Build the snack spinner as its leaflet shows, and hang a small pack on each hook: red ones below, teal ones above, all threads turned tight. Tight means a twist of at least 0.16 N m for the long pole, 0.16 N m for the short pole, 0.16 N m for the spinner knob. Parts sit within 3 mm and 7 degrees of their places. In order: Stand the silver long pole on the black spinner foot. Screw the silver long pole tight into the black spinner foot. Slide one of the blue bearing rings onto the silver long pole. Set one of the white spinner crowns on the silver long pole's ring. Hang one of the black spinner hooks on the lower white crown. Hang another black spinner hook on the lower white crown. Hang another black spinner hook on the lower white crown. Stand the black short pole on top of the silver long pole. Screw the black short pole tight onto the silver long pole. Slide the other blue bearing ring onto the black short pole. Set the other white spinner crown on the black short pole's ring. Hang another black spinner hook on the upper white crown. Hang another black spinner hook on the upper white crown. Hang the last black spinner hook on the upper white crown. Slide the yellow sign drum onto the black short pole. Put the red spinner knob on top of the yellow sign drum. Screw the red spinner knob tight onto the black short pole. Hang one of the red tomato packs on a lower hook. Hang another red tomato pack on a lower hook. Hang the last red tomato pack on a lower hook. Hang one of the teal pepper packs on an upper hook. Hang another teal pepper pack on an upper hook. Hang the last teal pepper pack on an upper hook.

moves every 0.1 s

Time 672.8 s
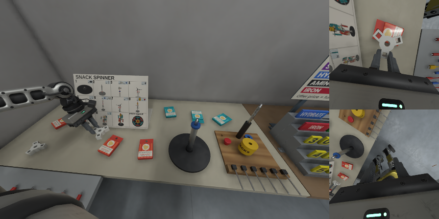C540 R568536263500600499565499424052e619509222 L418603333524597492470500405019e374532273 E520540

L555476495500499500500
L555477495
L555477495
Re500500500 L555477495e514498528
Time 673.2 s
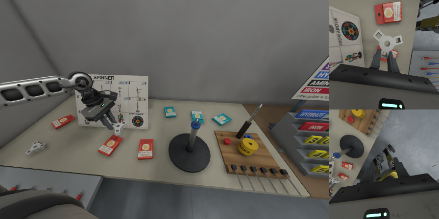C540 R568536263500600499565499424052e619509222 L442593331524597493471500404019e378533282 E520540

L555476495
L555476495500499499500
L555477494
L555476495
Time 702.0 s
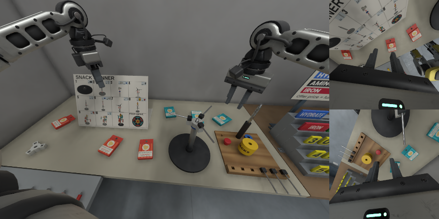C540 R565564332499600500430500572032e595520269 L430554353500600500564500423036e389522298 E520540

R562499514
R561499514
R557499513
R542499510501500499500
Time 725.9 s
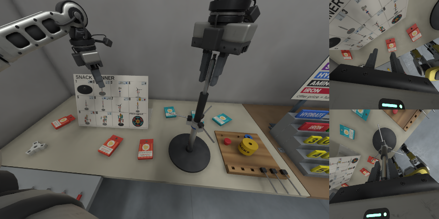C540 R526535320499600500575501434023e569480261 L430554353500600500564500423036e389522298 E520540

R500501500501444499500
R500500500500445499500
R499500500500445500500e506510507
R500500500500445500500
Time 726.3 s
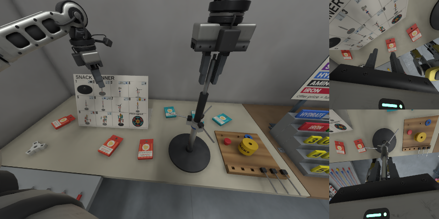C540 R526535320500600501599500514023e573485264 L430554353500600500564500423036e389522298 E520540

R500500500500444500500
R500500500500444500500
R500500500500445500500
R500500500500445500500e503509505
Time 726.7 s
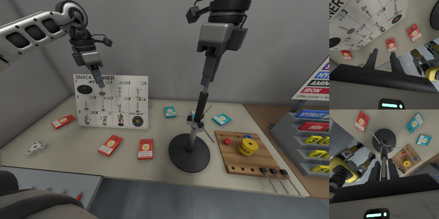C540 R526535320499600500554500584023e575491267 L430554353500600500564500423036e389522298 E520540

R500500500500444500500
R500500500501444500500
R500501500501445500500
R500501500500445499500
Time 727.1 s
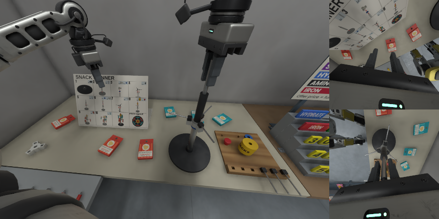C540 R526535320499600501472499596023e577495270 L430554353500600500564500423036e389522298 E520540

R500500500500444499500e500507504
R500500500500444500500
R500500500500449500500
R500500500500469500500
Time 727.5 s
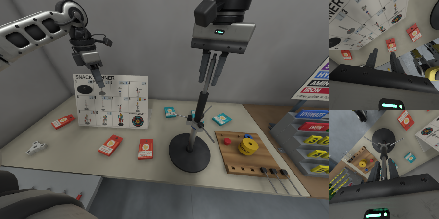C540 R526535320499600500410499544023e577499272 L430554353500600500564500423036e389521298 E520540

R500500500500489500500
hold
hold
R500500500500501500477
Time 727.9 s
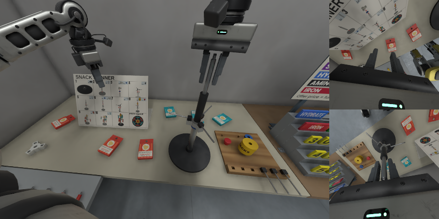C540 R526535320499600500406499535023e577499272 L430554353500600500564500423036e389521298 E520540

hold
hold
hold
R500500500500504500500
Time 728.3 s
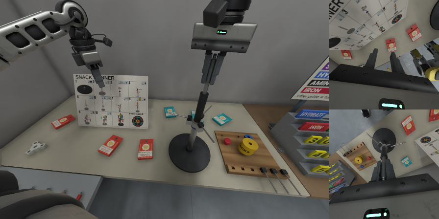C540 R526535320500600500407500536012e577499272 L430554353500600500564500423036e390521298 E520540

R500500500500524500500
R500500500501545500500
R500500500501554500500e500489494
R500500500500556500500
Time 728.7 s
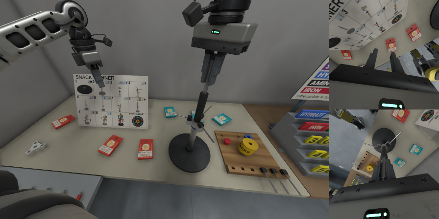C540 R526535320500600500441500581012e577497271 L430554353500600500564500423036e389522298 E520540

R500500500501556500500
R500500500501556500500
R500500500500556500500e497488493
R500500500500556500500
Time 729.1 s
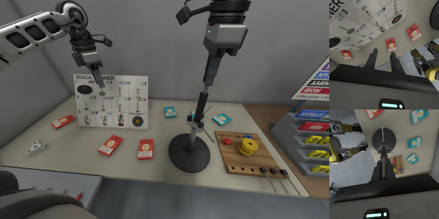C540 R526535320500600500523500597012e576492268 L430554353500600500564500423036e389522298 E520540

R500500500501556500500
R500500500500556500500
R500500500500556499500e493488493
R500500500500556499500
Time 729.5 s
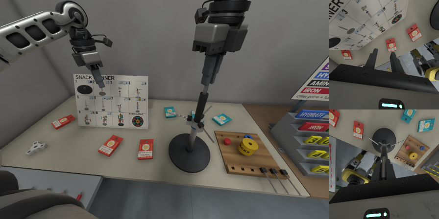C540 R526535320500600500589500546012e574487266 L430554353500600500564500423036e389522298 E520540

R500500500500556499500
R500500500500556499500e491487492
R500500500500556500500
R500500500500556500500
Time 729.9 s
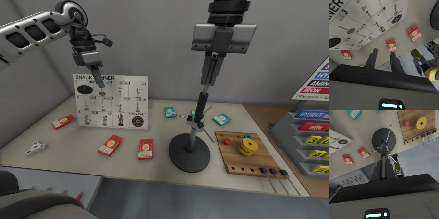C540 R526535320500600500593500462012e570482263 L430554353500600500564500423036e389522298 E520540

R500500500500556499500
R500500500500556500500e486488491
R500500500500556500500
R499500500500556500500
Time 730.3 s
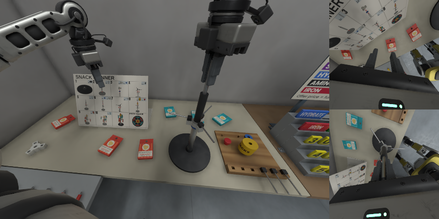C540 R526535320500600500532500405012e565477259 L430554353500600500564500423036e390522298 E520540

R500500500500556500500
R500500500500556500500
R500500500500556500500
R500500500500552500500
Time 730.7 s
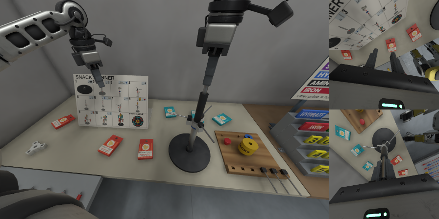C540 R526535320500600500448500414012e559473256 L430554353500600500564500423036e390521298 E520540

R500500500500532500500e488494495
hold
hold
hold
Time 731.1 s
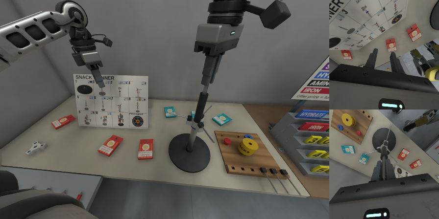C540 R526535320500600500427500432012e556472254 L430554353500600500564500423036e389522298 E520540

R500500500500500500511
hold
hold
hold
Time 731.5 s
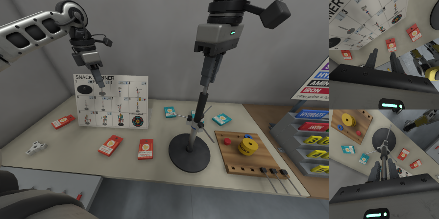C540 R526535320500600500426500432023e556472254 L430554353500600500564500423036e389522298 E520540

R500500500500487500500
R500500500500464500500
R500500500500449500500
R500500500500445500500
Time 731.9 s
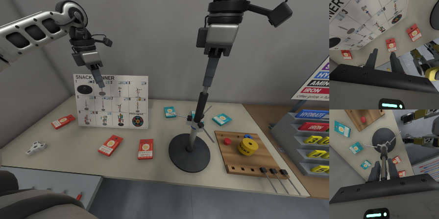C540 R526535320500600500475500403023e560474256 L430554353500600500564500423036e389522298 E520540

R500500500500444500500
R500500500500444500500
R500500500500444500500e512509506
R500500500500444500500
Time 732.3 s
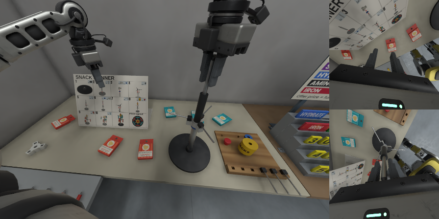C540 R526535320500600500558500418023e566478260 L430554353500600500564500423036e389522298 E520540

R500500500500444500500
R500500500500444500500
R500500500500444500500
R500501500500444500500e508510506
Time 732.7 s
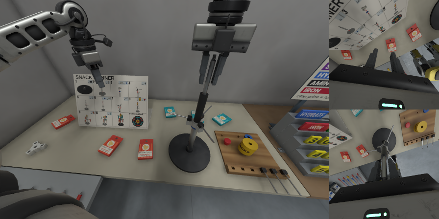C540 R526535320500600500600500491023e571484264 L430554353500600500564500423036e389522298 E520540

R500501500500445501500
R500500500500445501500
R501500500500444500500
R500500500501444500500e504509505
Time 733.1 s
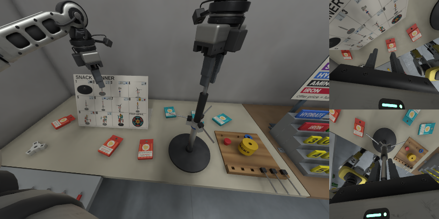C540 R526535320500600500572500569023e574489267 L430554353500600500564500423036e389522298 E520540

R500500500501444500500
R500500500500444500500
R500500500500444500500
R500500500500444500500
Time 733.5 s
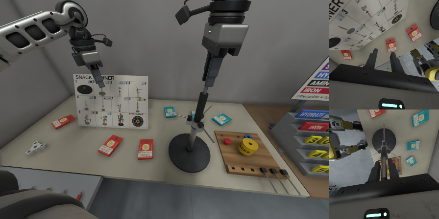C540 R526535320500600500494500600023e576494269 L430554353500600500564500423036e389522298 E520540

R500500500500444500500e502508504
R500500500500444500500
R500500500500444500500
R500501500500444500500
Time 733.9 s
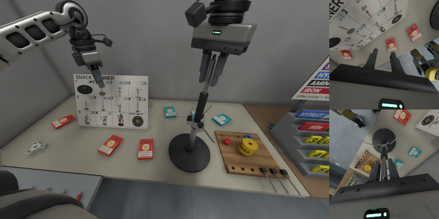C540 R526535320500600500420500560023e577498271 L430554353500600500564500423036e389522298 E520540

R500500500500457500500
R500500500500480500500
R500500500500495500500
hold
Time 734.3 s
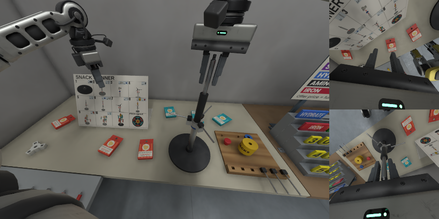C540 R526535320499600500406500535023e577500273 L430554353500600500564500423036e389522298 E520540

hold
R500500500500501500477
hold
hold
hold
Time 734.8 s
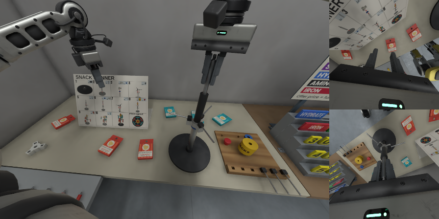C540 R526535320500600500407500536012e577500272 L430554353500600500564500423036e389522298 E520540

R500500500500513500500
R500500500500535500500e500492496
R500500500500551500500
R500500500501555500500
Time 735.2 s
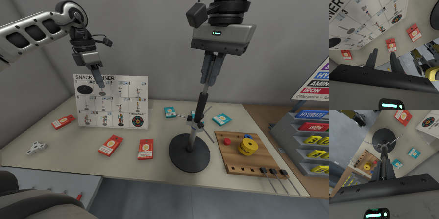C540 R526536320500600500433500574012e577498271 L430554353500600500564500423036e389522298 E520540

R500500500501556500500
R500500500500556500500e498489493
R500500500501556500500
R500500500501556500500
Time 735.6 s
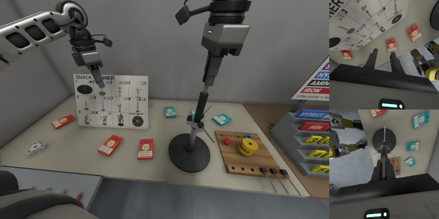C540 R526535320500600500512500599012e576493269 L430554353500600500564500423036e389522298 E520540

R500500500500556500500
R500500500500556500500e495487493
R500500500501556500500
R500500500501556500500
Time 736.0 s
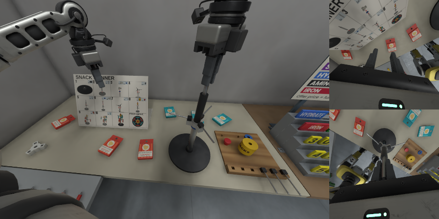C540 R526535320500600501583500556012e574488266 L430554353500600500564500423036e389522298 E520540

R500500500500556500500
R500500500500556500500
R499500500500556500500e490487492
R500500500500556500500
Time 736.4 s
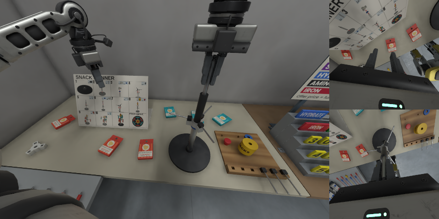C540 R526535320500600500596500473012e571483263 L430554353500600500564500423036e389522298 E520540

R500500500500556500500
R500500500500556500500
R500500500500556500500
R500500500500556500500e485488492
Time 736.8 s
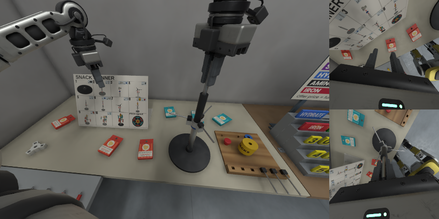C540 R526535320501600500542500409012e567478260 L430554353500600500564500423036e389522298 E520540

R500500500500556500500
R500500500500556500500
R500500500500556500500
R500500500500557500500
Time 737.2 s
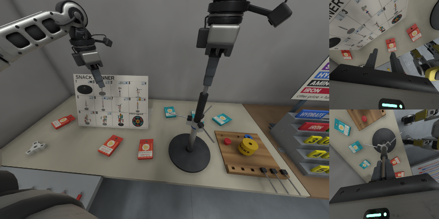C540 R526535320500600500459500409012e560474256 L430554353500600500564500423036e389522298 E520540

R500500500500544500500
R500500500500520500500
R500500500500505500500
hold
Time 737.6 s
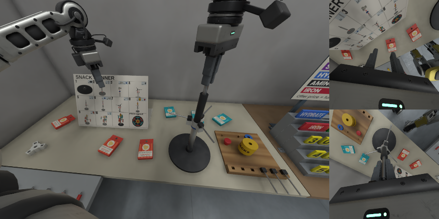C540 R526535320500600500427500432012e557472255 L430554353500600500564500423036e389522298 E520540

hold
R500500500500500500534
hold
hold
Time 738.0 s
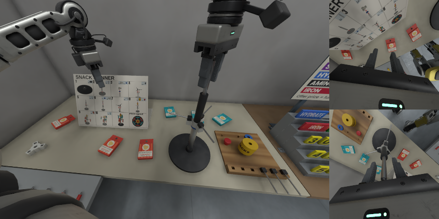C540 R526535320500600500427500432046e557472255 L430554353500600500564500423036e389522298 E520540

hold
R500500500499495498500
R501500499496484496500
R501500499493474492500
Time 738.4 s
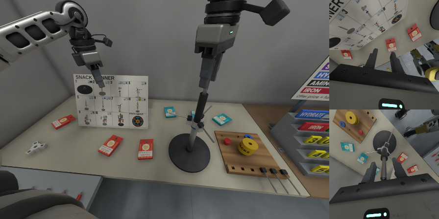C540 R526535319505600496439500421046e556473257 L430554353500600500564500423036e389522298 E520540

R501500500493467488500e489510514
R502500500494461485500
R503499500496456482500
R503503501498453480500e492498498
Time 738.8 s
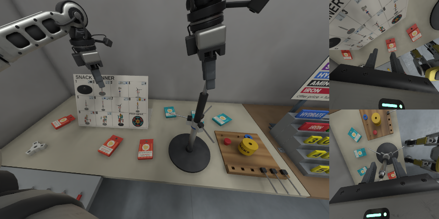C540 R527535319532595500497501400046e550476260 L430554353500600500564500423036e389522298 E520540

R502510502502452479500e502496496
R502518504506452480500e507492490
R501523505510452482500
R499524504512455485500
